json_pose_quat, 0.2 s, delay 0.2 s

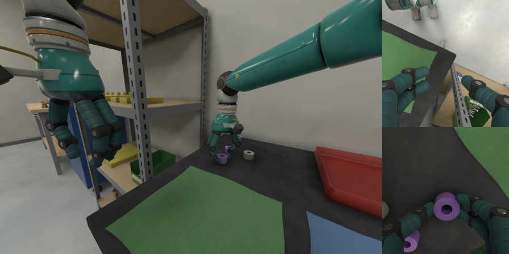R 604 -65 25, 0 2 -100, -36 93 2, 26, tips 0 -22 145, 12 22 146, -12 21 146. L 379 197 139, -1 -1 -100, 18 98 -1, 46, tips 0 32 146, 12 -31 147, -12 -32 147. Base. Head 5 15. Camera 201 8 234, 96 8 -26, 9 -100 0
{"right": {"position": [0.604, -0.065, 0.025], "rotation": [0.001, -0.181, 0.983, 0.010], "gripper": 0.026, "thumb": [0.000, -0.022, 0.145], "index": [0.012, 0.022, 0.146], "middle": [-0.012, 0.021, 0.146]}, "left": {"position": [0.379, 0.197, 0.139], "rotation": [0.003, -0.088, -0.996, 0.004], "gripper": 0.046, "thumb": [0.000, 0.032, 0.146], "index": [0.012, -0.031, 0.147], "middle": [-0.012, -0.032, 0.147]}, "base": [0.000, 0.000, 0.000], "head": [0.088, 0.262]}

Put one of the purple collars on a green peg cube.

{"right": {"position": [0.589, -0.074, 0.086], "gripper": 0.012, "thumb": [0.000, -0.005, 0.139], "index": [0.012, 0.009, 0.142], "middle": [-0.012, 0.009, 0.142]}, "left": {"gripper": 0.047}}
